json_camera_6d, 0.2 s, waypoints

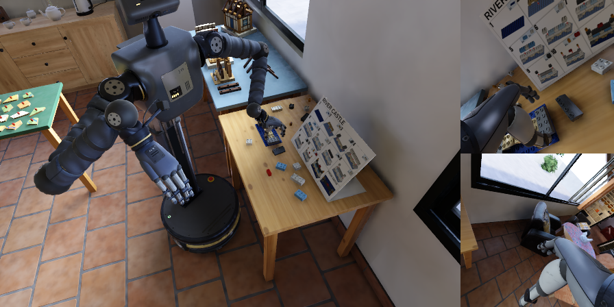R -151 80 732, 8 68 73, 74 44 -50, 96, tips 15 -12 123, 21 106 124, 4 106 125, -13 107 122, -28 104 102. L 238 -93 1447, 10 69 72, -96 27 -12, 75, tips 15 -1 124, 24 -91 125, 6 -91 125, -10 -42 57, -21 -41 52. Base. Camera 1075, -8 -68 -73
{"right": {"position": [-0.151, 0.080, 0.732], "rotation": [0.664, -0.585, 0.467, 0.743, 0.445, -0.500], "gripper": 0.096, "thumb": [0.015, -0.012, 0.123], "index": [0.021, 0.106, 0.124], "middle": [0.004, 0.106, 0.125], "ring": [-0.013, 0.107, 0.122], "little": [-0.028, 0.104, 0.102]}, "left": {"position": [0.238, -0.093, 1.447], "rotation": [0.275, 0.675, -0.685, -0.956, 0.266, -0.121], "gripper": 0.075, "thumb": [0.015, -0.001, 0.124], "index": [0.024, -0.091, 0.125], "middle": [0.006, -0.091, 0.125], "ring": [-0.010, -0.042, 0.057], "little": [-0.021, -0.041, 0.052]}, "base": [0.000, 0.000, 0.000]}

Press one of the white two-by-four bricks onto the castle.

{"right": {"position": [-0.151, 0.081, 0.732], "rotation": [0.663, -0.585, 0.467, 0.743, 0.445, -0.499], "gripper": 0.096, "thumb": [0.015, -0.012, 0.123], "index": [0.021, 0.106, 0.124], "middle": [0.004, 0.106, 0.125], "ring": [-0.013, 0.107, 0.122], "little": [-0.028, 0.104, 0.102]}, "left": {"position": [0.251, -0.070, 1.405], "rotation": [0.363, 0.652, -0.665, -0.927, 0.325, -0.187], "gripper": 0.077, "thumb": [0.015, 0.000, 0.124], "index": [0.024, -0.092, 0.125], "middle": [0.006, -0.092, 0.125], "ring": [-0.010, -0.041, 0.063], "little": [-0.021, -0.040, 0.055]}, "base": [0.000, 0.000, 0.000]}
